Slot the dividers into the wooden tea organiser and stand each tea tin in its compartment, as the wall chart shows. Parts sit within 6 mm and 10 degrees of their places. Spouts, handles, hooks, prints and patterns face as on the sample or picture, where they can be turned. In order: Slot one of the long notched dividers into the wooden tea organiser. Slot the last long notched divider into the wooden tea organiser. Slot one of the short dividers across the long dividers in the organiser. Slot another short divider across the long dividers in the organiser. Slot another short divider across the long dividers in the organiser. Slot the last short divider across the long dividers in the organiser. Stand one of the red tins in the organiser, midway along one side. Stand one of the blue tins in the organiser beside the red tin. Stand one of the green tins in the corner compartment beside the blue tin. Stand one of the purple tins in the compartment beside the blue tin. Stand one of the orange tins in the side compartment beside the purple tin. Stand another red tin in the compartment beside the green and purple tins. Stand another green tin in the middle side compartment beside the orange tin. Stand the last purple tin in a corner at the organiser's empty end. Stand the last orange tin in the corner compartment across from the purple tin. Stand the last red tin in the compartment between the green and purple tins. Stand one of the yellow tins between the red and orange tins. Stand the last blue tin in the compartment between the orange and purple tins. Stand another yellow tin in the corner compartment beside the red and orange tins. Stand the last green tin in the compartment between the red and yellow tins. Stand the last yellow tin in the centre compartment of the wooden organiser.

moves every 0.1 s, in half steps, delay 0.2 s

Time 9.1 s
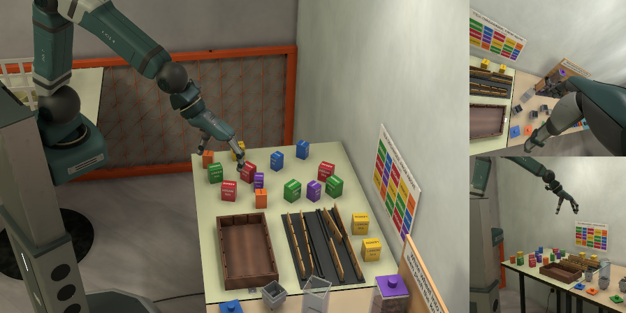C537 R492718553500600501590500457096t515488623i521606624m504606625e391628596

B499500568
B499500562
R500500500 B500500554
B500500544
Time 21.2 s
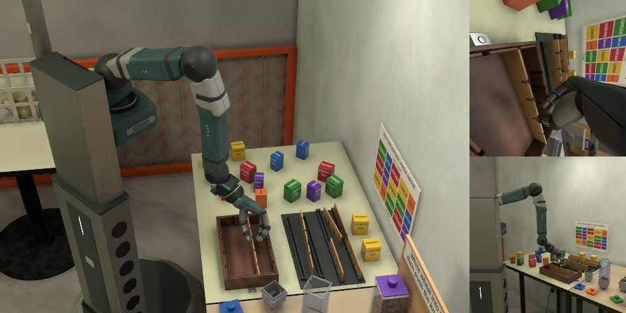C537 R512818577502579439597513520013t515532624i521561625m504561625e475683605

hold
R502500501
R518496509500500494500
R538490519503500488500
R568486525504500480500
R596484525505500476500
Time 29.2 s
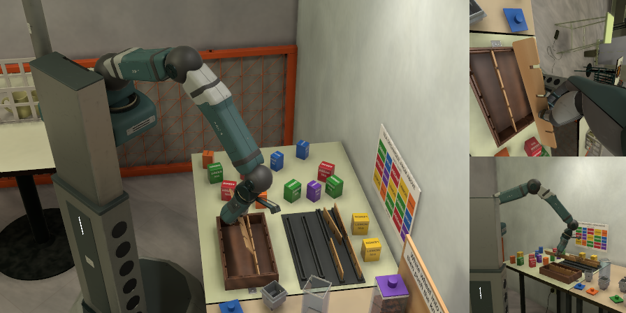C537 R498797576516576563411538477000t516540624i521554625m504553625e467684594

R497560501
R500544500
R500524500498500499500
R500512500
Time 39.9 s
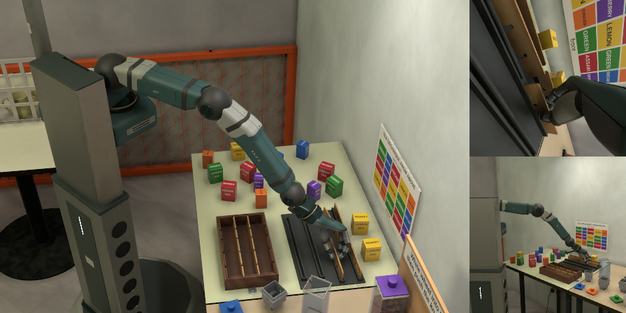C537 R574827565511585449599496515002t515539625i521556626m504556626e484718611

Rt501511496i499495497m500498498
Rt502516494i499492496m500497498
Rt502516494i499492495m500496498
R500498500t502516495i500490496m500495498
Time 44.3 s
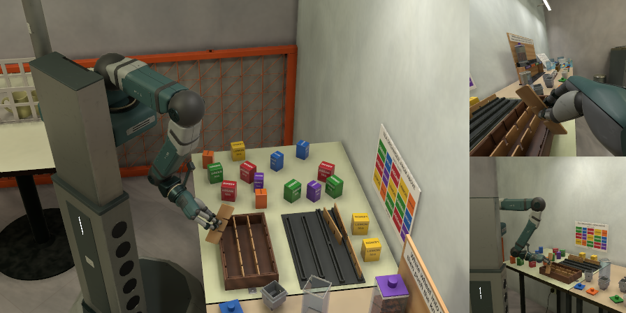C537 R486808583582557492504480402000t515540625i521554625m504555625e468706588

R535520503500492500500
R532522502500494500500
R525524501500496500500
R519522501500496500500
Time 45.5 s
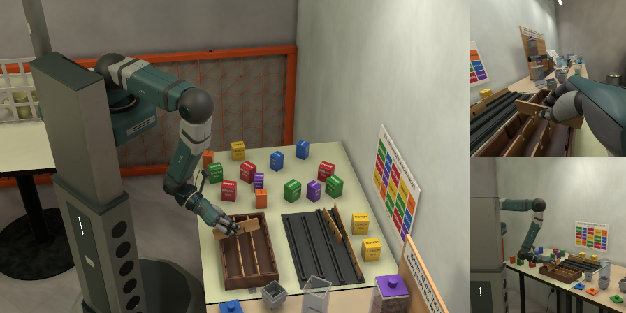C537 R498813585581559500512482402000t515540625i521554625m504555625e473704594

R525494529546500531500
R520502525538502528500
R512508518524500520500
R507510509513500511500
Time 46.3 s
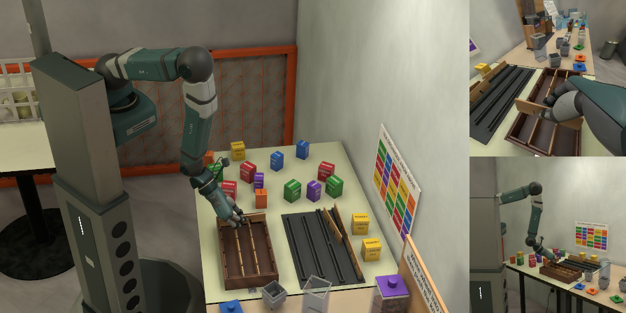C537 R504813592564573524511522403000t515540625i521554625m504555625e473683602

R500506496502500505500
R500510494505502509500
R502510494506502507500
R501510496
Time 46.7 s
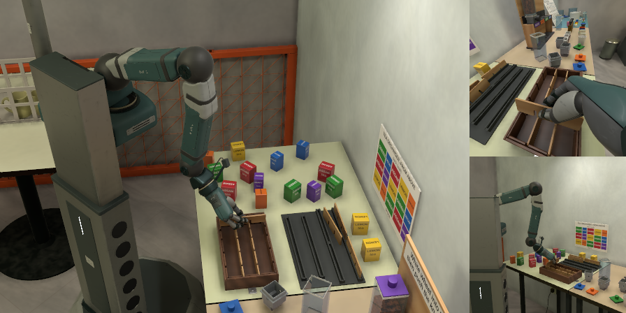C537 R504814592562575525510524403000t515541625i521555626m504555626e473682602

R500508496501500503500
R499504497
R500502500
hold
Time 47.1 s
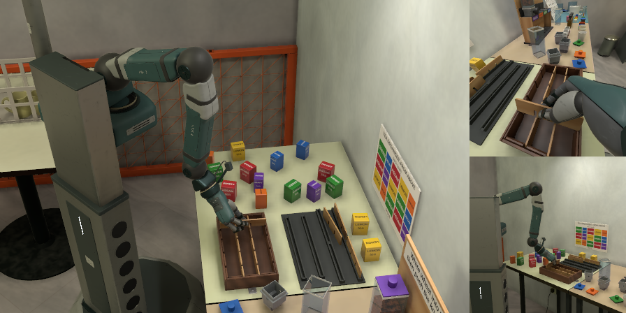C537 R504816591560576526508526404000t515541625i521555626m504555626e473683601

hold
hold
R498502499498500499500
R497504501497498497500
R499506502497498497500
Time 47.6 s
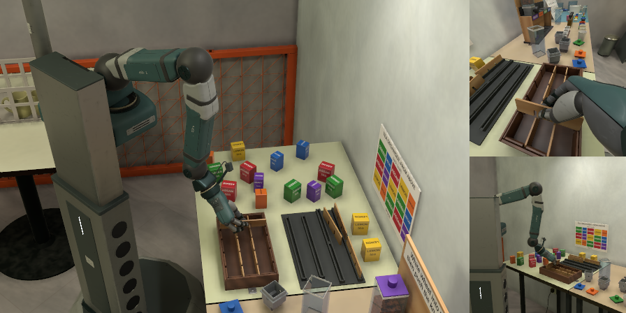C537 R504816591560576526509526404000t515541625i521555626m504555626e473683601

R500510500
R499514502498498499500t501515494i499490496
R500518504
R500520506
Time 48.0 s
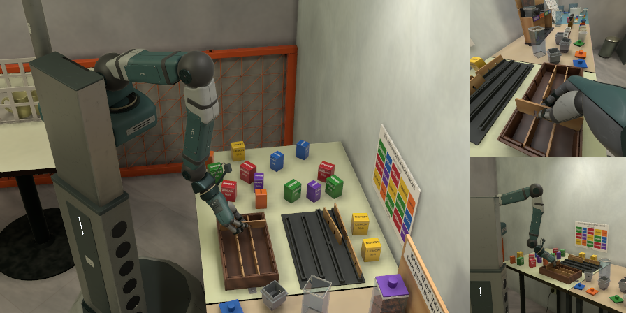C537 R504818591561575525510524403000t515541625i521554626m504555626e474686601

R499520508
R500518506
R500510504
R499506504
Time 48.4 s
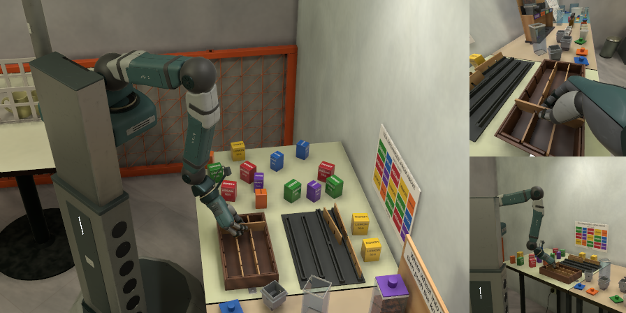C537 R504822592561575525511524403000t514540625i520553625m504555626e475690601

hold
R500504504502500501500
hold
Rt502512496i500494498m500496498
Rt501504499i500498500m500499500
Rt500499500i500501500m500501500
Rt500497500i500503500m500503500
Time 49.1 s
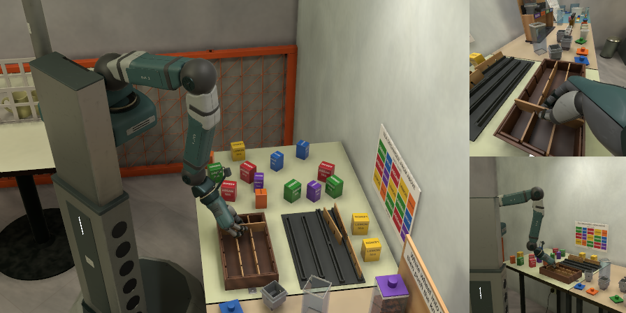C537 R504822592561575525511523403000t514540625i520553625m504555625e475691601

R500504504t500495500i500505500m500505500
Rt501493499i500508500m500509500
Ri500505500m499510500
Rt501498500i501503500m499510501
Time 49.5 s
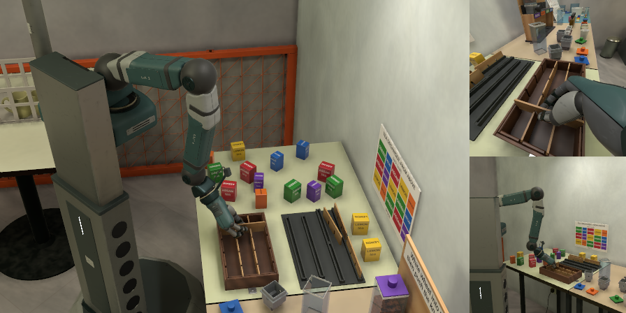C537 R503822592561575525511523403006t514535625i520557626m505556625e475691601

R501500503m499510502
R501486503t500501500m499510502
R501470503500498500500
R503462499491488505500m499503501
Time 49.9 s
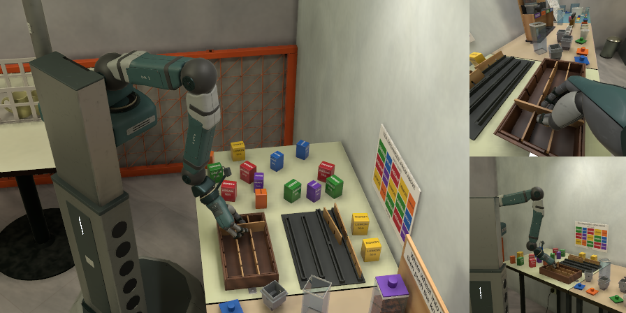C537 R503822593560575525511524403015t515532625i521561626m504563625e475689601

R506468496481478510500m500495500
R509480493471466514500m500493500
R513488490463456518500
R510496491463456518500
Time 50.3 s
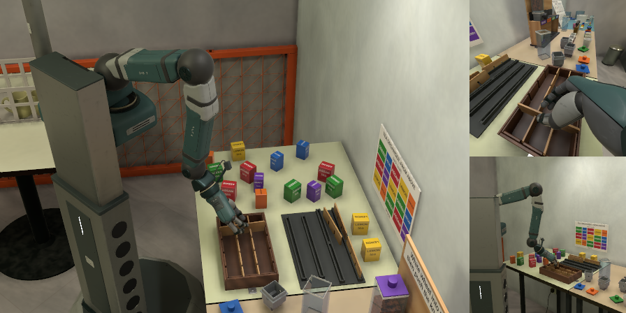C537 R504815592554581524522515404016t515532624i521561626m504566626e473682602

R509500495468464515500
R505508498481478510500
R503516499491490505500
R500518500
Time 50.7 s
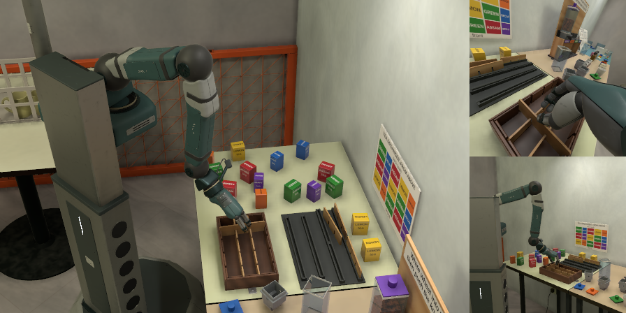C537 R505815590537592516548496412014t515532624i521561626m504561625e473682602

R500518500
R500518500500500500500
R500516500
R500512500
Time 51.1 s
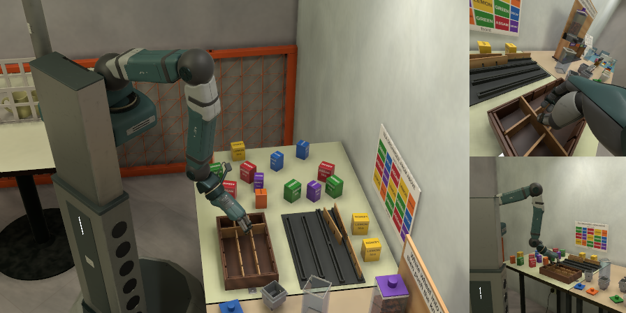C537 R505819589535593515551495414014t515533624i521561626m504561625e474685602

R500508500
hold
hold
R501512498
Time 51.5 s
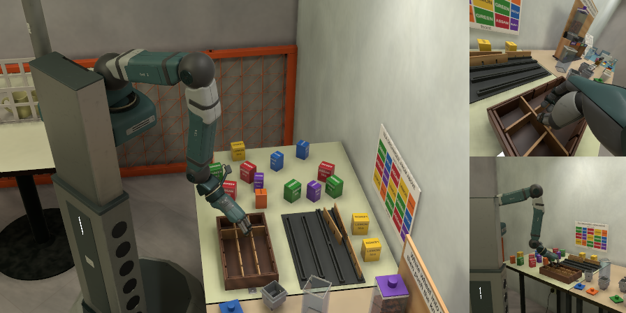C537 R505820590535593515551495414013t516533624i521561626m504561625e474686601

R500514500
hold
R503514499t498497501
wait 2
R503516497t498496501
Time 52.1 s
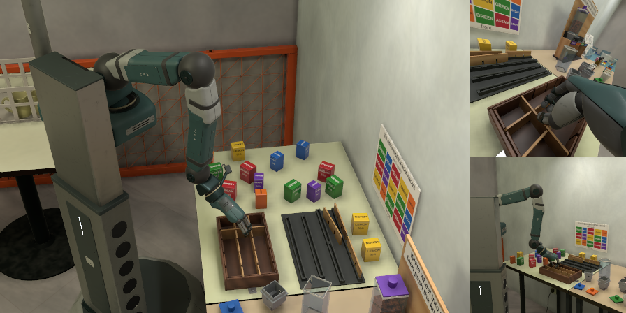C537 R505820590535593515551495414012t516534624i521561626m504561625e474686601

R501520498
R501520498t498495501
Rt497495502
Rt497494502
Rt497494502
R503516497t497493502
R503500497t496493502
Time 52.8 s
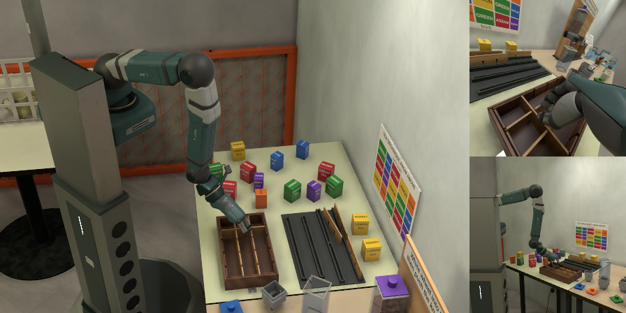C537 R505820590535593515551495414012t516535624i521561626m504561625e474687601

R507480498498498499500t496493502
R525454503494488504500t497495501
R548438510490478509500t501501500
R581458519484464513500t502504499
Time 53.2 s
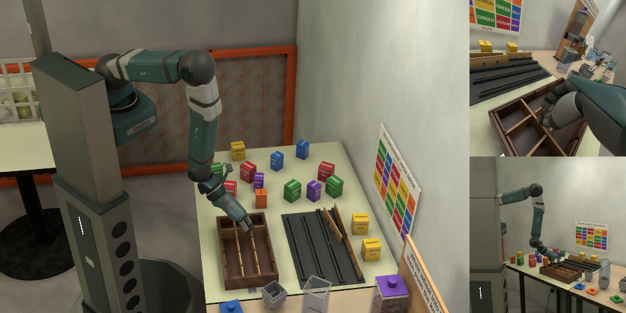C537 R508816590533593515554495416018t512528626i521561626m504561625e473681604

R610484526480452518500
R621496531477448521500t502503499
R622498533476448518500
R620498535476450516500
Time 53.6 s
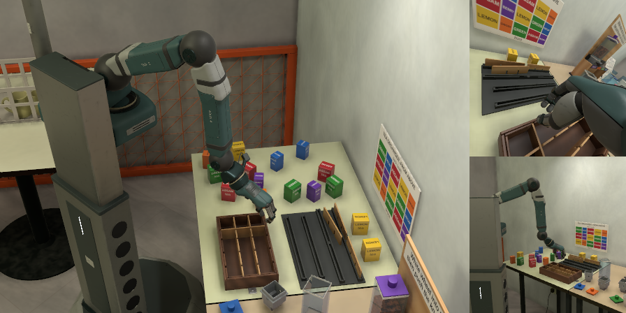C537 R528810594516598509579493439015t514532625i521561626m504561625e476676613

R622498535476450516500
R622500535476450516500
R622500535475452514500
R620500535476452512500
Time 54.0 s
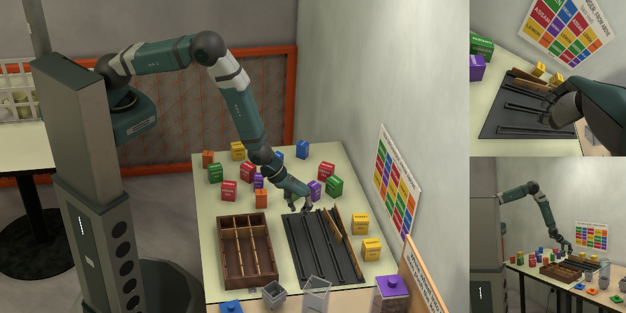C537 R554810601502600494596497474014t515532625i521561626m504561625e483682622

R615502535476454512500
R598514530481460510500
R577526524484470507500
R544532513490484503500
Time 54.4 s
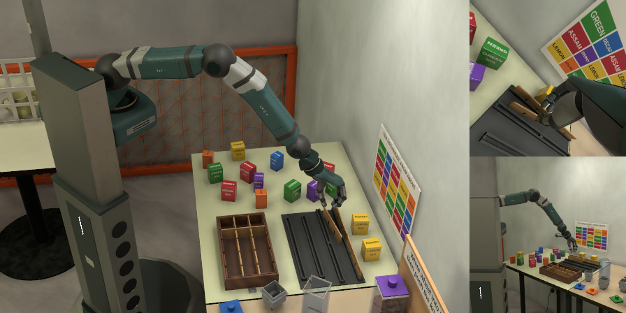C537 R578811607497597477600505508014t515532624i521561626m504561625e489697628

R515532506
R501522503499500497500
R499512502
R500506500
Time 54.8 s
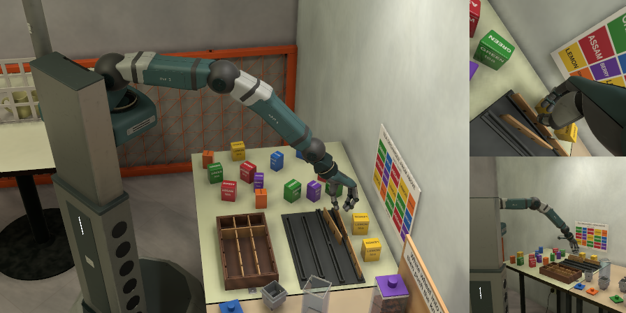C537 R584817608497596473599507515014t515532624i521561626m504561625e490708629

R498502499500500500500
R498500499
R500500500
hold
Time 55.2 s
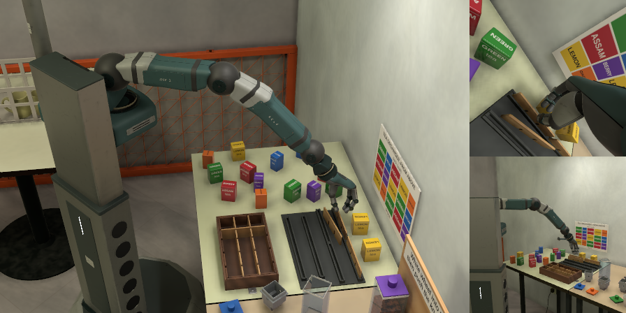C537 R584818608497596473599507515014t515532624i521561626m504561625e490708629

R500502500
R498512499
R498524499
R499530497
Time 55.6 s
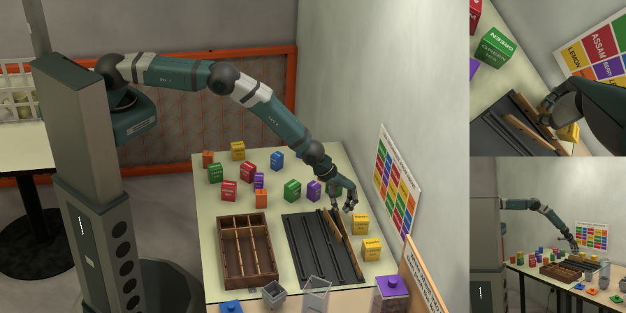C537 R583819608497596473599507515014t515532624i521561626m504561625e490710629

R500528500
R500524500
R500520500
R500512500
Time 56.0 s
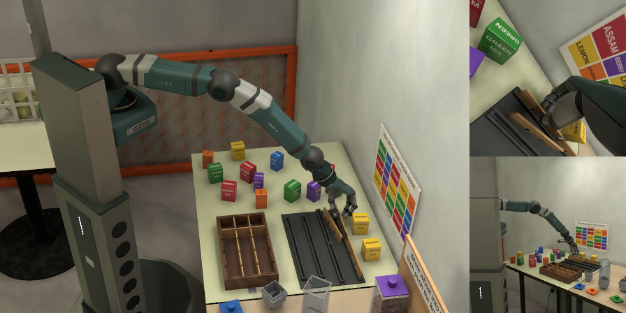C537 R583825608497596473599507515014t515532624i521561626m504561625e490716629

hold
hold
Rt500505500i500495500m500495500
hold
Rt500505500i500494500m500494500
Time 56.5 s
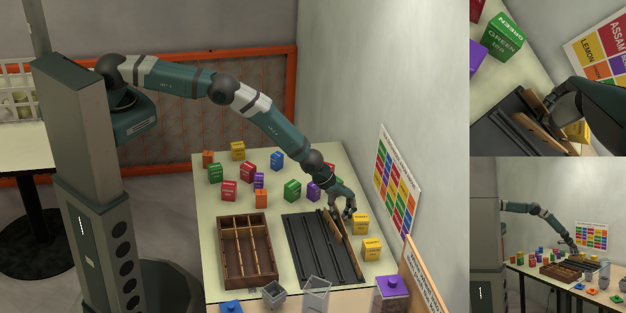C537 R583826608497596473599507515014t515532624i521561626m504561625e490717629

Rt500505500i500494500m500494500
Rt500505500i500494500m500494500
Rt500501499i500497499m501499499
Rt500506498i499496498m501499499
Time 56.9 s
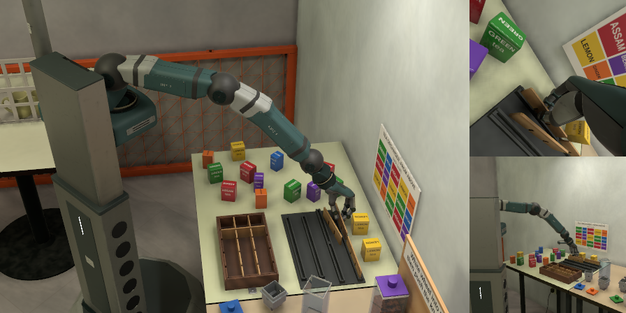C537 R583826608497596473599507515002t515538625i521555626m504554626e490717629

Rt501512496i499494497m501498498
Rt501514495i499492497m500497498
Rm500496498
Rt501513495i499490496m500495498
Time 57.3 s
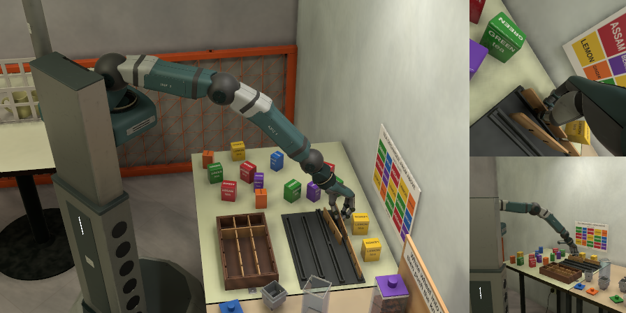C537 R583826608497596473599507515000t515539624i521554626m504554625e490717629

hold
hold
R500486500
R500472500
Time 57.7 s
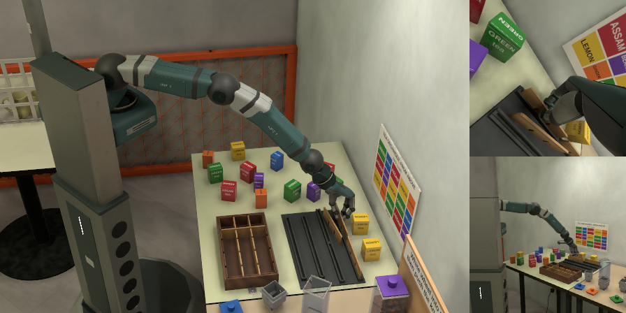C537 R583826608497596473599507515000t515539624i520553626m504553625e490717629

R498460499
R498450499
R500430500
R500414500
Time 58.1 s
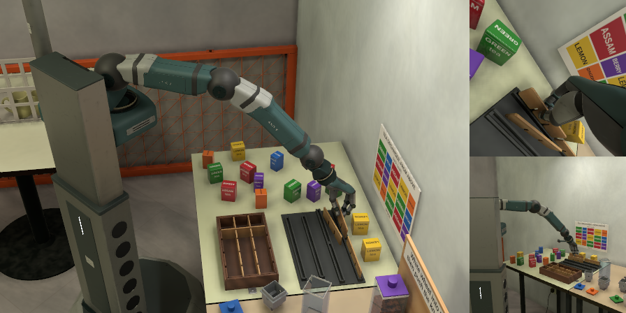C537 R583820608498596473599507515000t515539624i520553625m504553625e490709629

R494404498502502501500
R483408493503508497500
R455424484508520490500
R423444476515532484500
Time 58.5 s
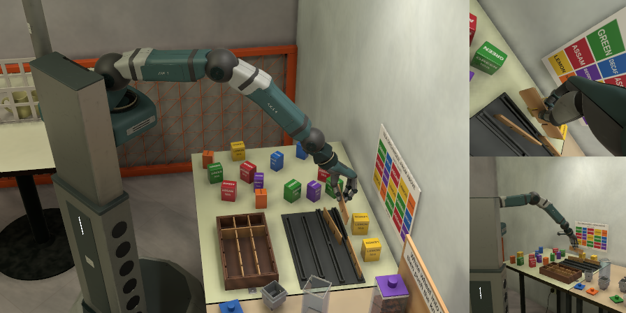C537 R582801608498596473599506514000t515539624i520553625m504553625e488691629

R399468467521542478500
R384490461525546475500
R380500461526548474500
R378502460526548474500
